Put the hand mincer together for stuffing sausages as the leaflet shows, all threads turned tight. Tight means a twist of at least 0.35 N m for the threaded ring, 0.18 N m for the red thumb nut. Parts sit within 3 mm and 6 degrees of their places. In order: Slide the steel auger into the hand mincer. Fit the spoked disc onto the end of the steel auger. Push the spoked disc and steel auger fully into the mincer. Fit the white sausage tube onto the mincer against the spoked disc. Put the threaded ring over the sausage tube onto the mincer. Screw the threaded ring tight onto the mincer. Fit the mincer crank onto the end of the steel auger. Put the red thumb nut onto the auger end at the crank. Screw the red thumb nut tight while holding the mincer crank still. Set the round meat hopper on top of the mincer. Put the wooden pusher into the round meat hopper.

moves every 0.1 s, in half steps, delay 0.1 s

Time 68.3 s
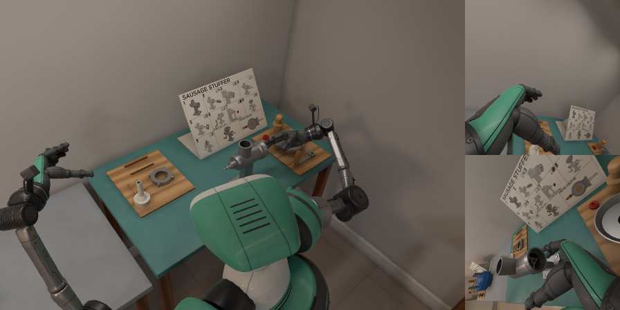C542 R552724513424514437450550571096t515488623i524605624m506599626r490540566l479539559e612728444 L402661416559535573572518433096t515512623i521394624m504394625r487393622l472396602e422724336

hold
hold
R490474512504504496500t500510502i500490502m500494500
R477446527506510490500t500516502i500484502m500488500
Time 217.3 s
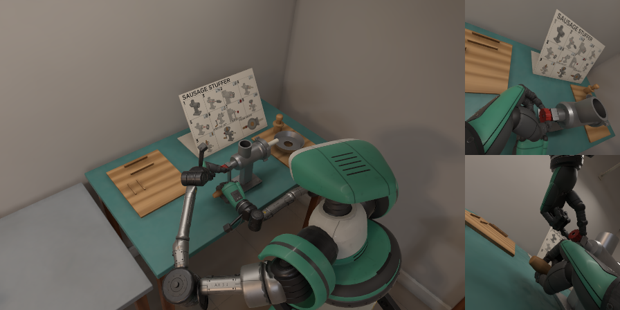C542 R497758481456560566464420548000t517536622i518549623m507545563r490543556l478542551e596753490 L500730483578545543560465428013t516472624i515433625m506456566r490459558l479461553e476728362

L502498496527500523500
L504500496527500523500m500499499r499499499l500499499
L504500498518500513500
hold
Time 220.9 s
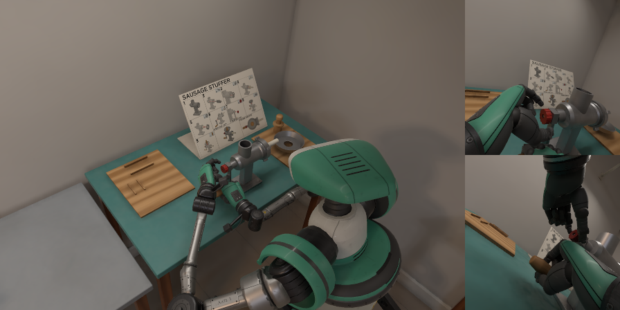C542 R497758481456560566464420548000t517536622i517549623m507545562r490543556l478542551e596753490 L500730482557545569559535428032t514486624i515421626m506457572r490459562l478461555e480737349

Lt501497500r500501503l501500504
Lr500500502l500500502
Lt500499500r500500501
Rt500519493i502490496 L500498498t500502500i500498500
Rt500506498i501496499 L492490486t500502500
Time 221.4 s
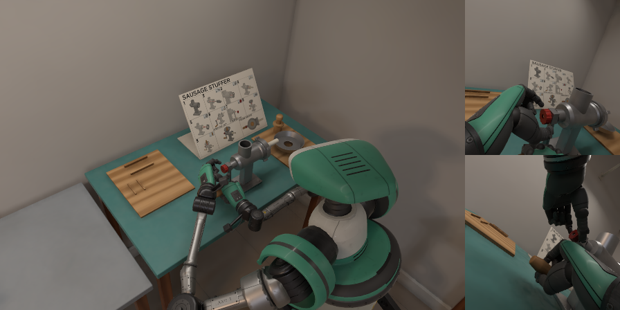C542 R497758481456560566464420548000t517536622i517549623m507545562r490543556l478542551e596753490 L500730482557545569559535428029t515483624i515423625m506456574r490460566l479461559e480736349

R504496500t500499500i500501500 L479482473
R504496498t500499500 L469474455498498502500
Rt499500500i499502500 L462470443494494502500
R504500498t499501499i499503500 L458468429490490500500
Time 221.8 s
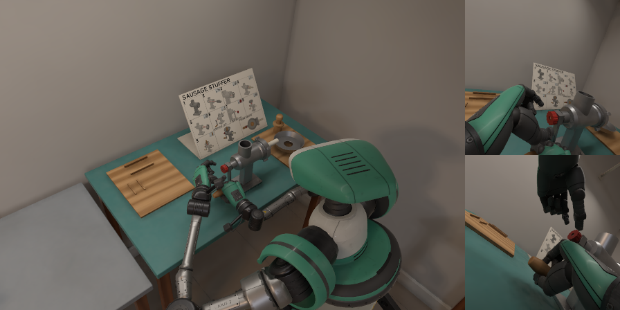C542 R497758481455560566464420548002t518531623i517550623m507545563r490543556l478542551e596753490 L493725473555547569561535428031t515485624i515422625m506456574r490460566l479461559e479728340

R504498496t499497500i499509501m500500502r500499501l500499501 L453468419486488500500
R508490488t498489501i498517502m500499505r500499502l500500503 L451468413484486502500
R513482478t497480501i498522502m500499504r500498506l501498505 L451466413484484502500
R519472469t497479500i499519501m500499507r500499504l500499503 L451466413482484501500
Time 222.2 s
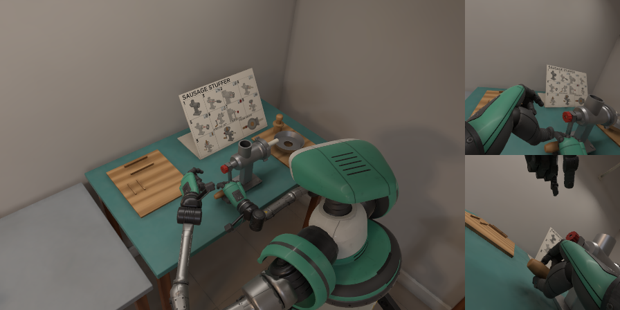C542 R499756479455560566464420548021t516520624i515567625m507544567r490542559l478541554e596753490 L482719455547555569568528432031t515485624i515422625m506456574r490460566l479461559e483714322

R521464463500496498500t499488500i500512500m500500504r501497504l501498504 L453468417482484501500
R515456462500492496500t500500501m500500506r500498503e498506490 L460474431486488500500
R507446464500488494500t501506501r500499503l501499503e496506490 L470480449490492500500
R499436466498480492500i500501500e490494502 L483488473494496500500
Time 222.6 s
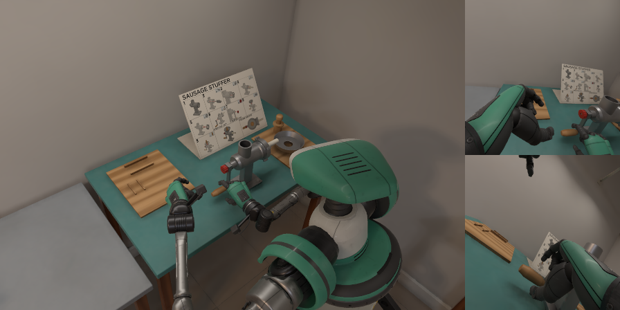C542 R502748472454561564460421547037t515510624i515578625m507544573r490539563l479539558e595754489 L474713441541561568574521436031t515485624i515422625m506456574r490460566l479461559e490704311

R491432468498474492500t500503500r500501502e486482512
R489440474498476492500l500500501e484480512 L498500500
R491454482500482494500
R496474490500490496500
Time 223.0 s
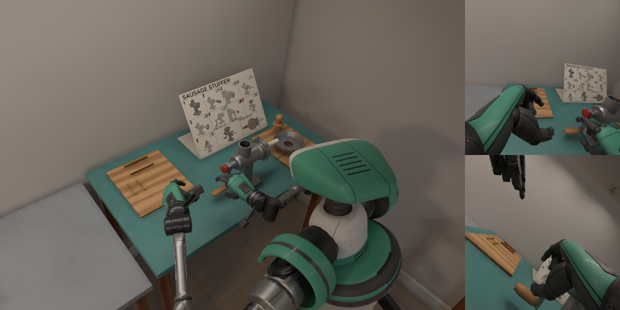C542 R500734465447565554447425539033t515514625i515579625m507544574r490540565l479539560e592751490 L473713438540563567575520437031t515485624i515422625m506456574r490460566l479461559e492701309

R500490496r500500501
hold
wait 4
L498500500
hold
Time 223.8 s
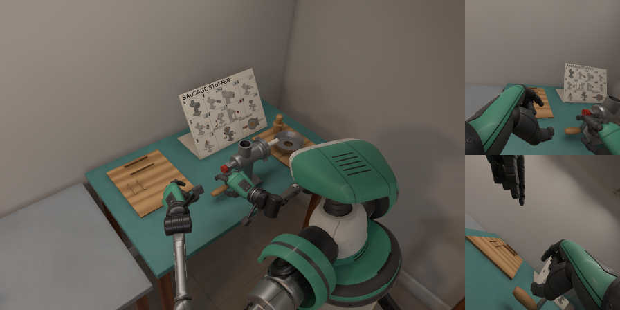C542 R500733464447566553446425538033t515514625i515579625m507544574r490540566l478539560e591750490 L473713438540563567575520437031t515485624i515422625m506456574r490460566l479461559e492701309

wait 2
Ri500502500m500500501
Rt500494501i501508502m499501512
Rt500485501i505518501m498514535
Rt500478499i506519499m499537546
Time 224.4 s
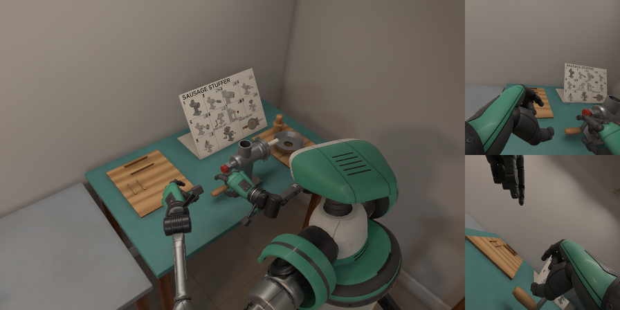C542 R500733464447566553446425539039t515511625i516585627m506543582r490540566l478539560e591750491 L472713438540563567575520437031t515485624i515422625m506456574r490460566l479461559e492701309

Rt500480497i506517497m501557536
Ri504510498m502547516
Rm501528502
Rt500498500
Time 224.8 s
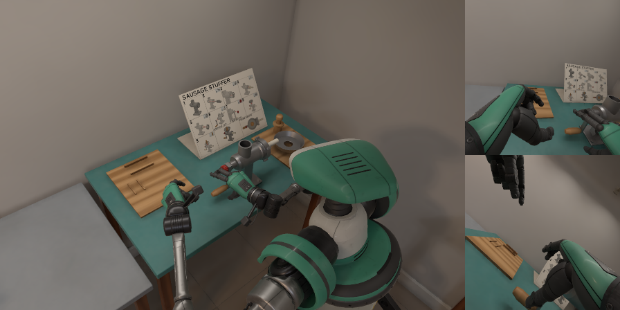C542 R500733464447566553446425539096t515489623i523606624m506600626r490540566l478539560e591750491 L472713438540563567575520437031t515485624i515422625m506456574r490460566l479461559e492701309

hold
hold
Rm500501500
R494486504498494502500t500511501i500495501m500494500
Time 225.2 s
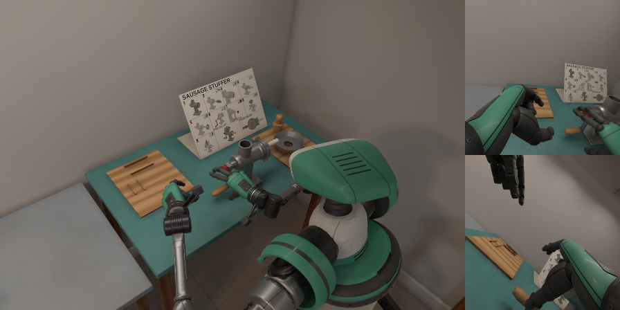C542 R500733464447566553446425539096t515487623i523606624m506606625r490540566l478539560e591750490 L472713438540563567575520437031t515485624i515422625m506456574r490460566l479461559e492701309

R482462515494486502500t500516501i500489501m500488500
R475438525490478504500t500515501i501488501m500488500
R469420535486470504500t500513500i501489500m500488500e513464536
R473410545480468505500t500513500i500489500m500488500e519458539
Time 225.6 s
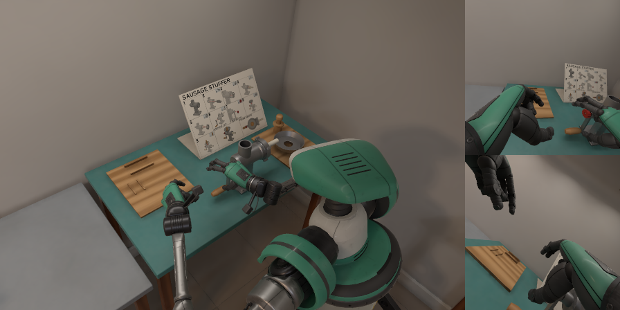C542 R495721468438568540442426535073t515505624i524592626m506592625r490540566l479539560e593746496 L472713438540563567575520437031t515485624i515422625m506456574r490460566l479461559e492701309

R486406554476472505500t500513500i500489500m500488500e525458539
R506410564474478505500t500512500i500489500m500488500
R524418573470484503500t500510500i500489500m500488500
R544432577468490501500t500507500i500488500m500489500
